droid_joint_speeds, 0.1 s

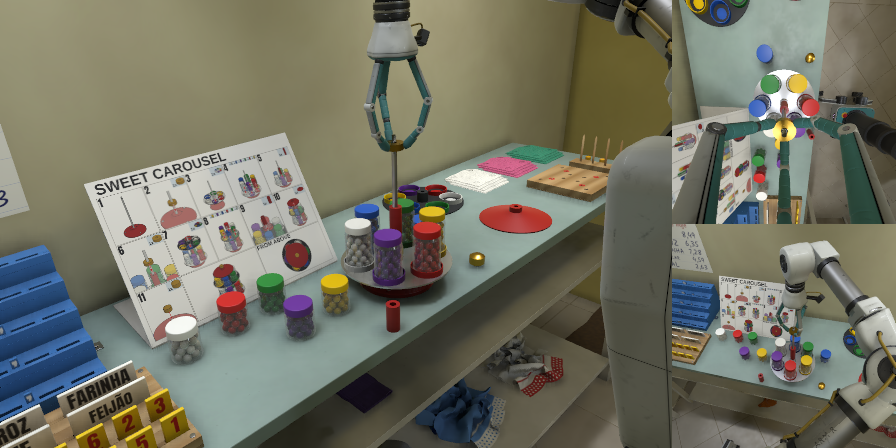R joints 127 44 -110 82 -68 97 63, 573 -219 282, 0 0 -100, -88 47 0, 29, tips 0 -20 199, 18 11 199, -18 11 199. Torso joints 287. Base. Camera -36 434 527, 70 -58 -41, -66 -75 -6

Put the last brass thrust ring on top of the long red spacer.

[-0.25, 0.09, -0.13, 0.24, -0.17, -0.39, 0.10, 0.92, 0.000, 0.000, 0.000, 0.000, 0.000, 0.000, 0.000, 0.000, 0.000, 0.001, 0.000, 0.000, 0.00]
